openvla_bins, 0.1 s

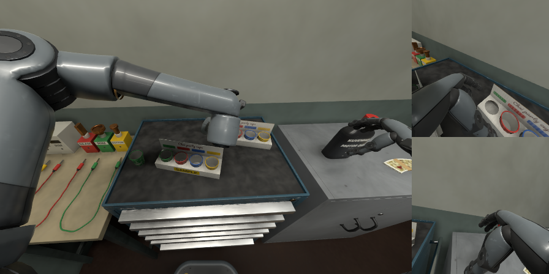R 481 4 443, -18 26 95, 45 -84 31, 88, tips 16 -6 123, 28 99 124, 6 99 125, -17 98 121. L 62 -29 552, 49 19 85, 78 35 -52, 60, tips 17 6 123, 28 -97 125, 6 -44 75, -13 -41 67. Camera 464, 0 -73 -69

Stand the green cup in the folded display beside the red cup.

128 128 128 128 128 128 233 128 128 128 128 128 128 128 128 128 128 128 128 112 129 120 127 131 130 158 128 128 128 128 128 128 128 128 128 128 128 128
